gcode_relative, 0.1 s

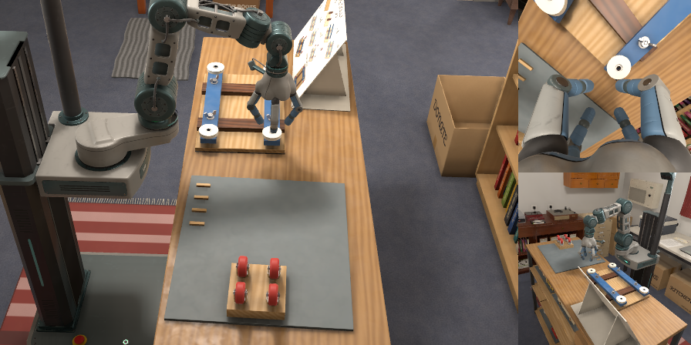R 540 74 149, 0 0 -100, 100 -2 0, 57, tips 0 -38 158, 38 0 157, 0 38 157, -38 0 157. Base. Camera 496 -1451 1308, 0 75 -67, 100 2 2

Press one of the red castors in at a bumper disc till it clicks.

G91 G1 X0.1 Y-28.3 Z0.0 A0.0 B0.2 C2.5 S57.9
